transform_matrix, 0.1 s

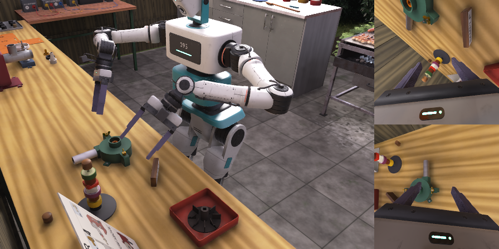R 542 -88 145, 42 25 -87, -22 -91 -36, 100. L 574 249 165, 70 -17 -70, -43 68 -59, 99. Base. Camera 1023 1011 792, -56 -63 -53, -75 66 0
right matrix: 0.880 -0.217 0.423 0.542 -0.342 -0.907 0.246 -0.088 0.330 -0.362 -0.872 0.145; gripper: 0.100
left matrix: -0.578 -0.427 0.695 0.574 -0.710 0.682 -0.172 0.249 -0.401 -0.594 -0.698 0.165; gripper: 0.099
base: 0.000 0.000 0.000

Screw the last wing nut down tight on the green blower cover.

right matrix: 0.834 -0.095 0.544 0.541 -0.312 -0.894 0.321 -0.106 0.456 -0.437 -0.775 0.156
left matrix: -0.578 -0.428 0.695 0.574 -0.711 0.682 -0.171 0.249 -0.401 -0.593 -0.698 0.165
